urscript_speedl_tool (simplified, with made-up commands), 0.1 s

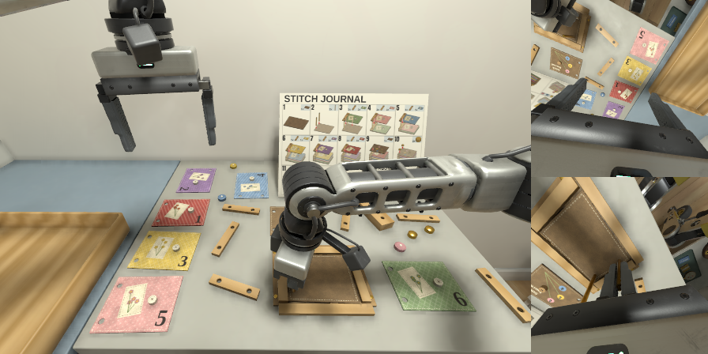R 55 400 237, 0 100 0, -39 0 -92, 7. L -144 156 319, 0 100 0, -99 0 -17, 110. Base. Head -10 36. Camera 452, 0 58 81, 100 0 0

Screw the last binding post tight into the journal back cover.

right: speedl(in_tool([0.000, 0.000, 0.000, 0.00, 0.00, 0.00]), a=5)
right: rq_move(255)
left: speedl(in_tool([0.000, 0.000, 0.000, 0.00, 0.00, 0.00]), a=5)
left: rq_move(0)
set_base([0.000, 0.000, 0.00])
set_head([0.00, 0.00])
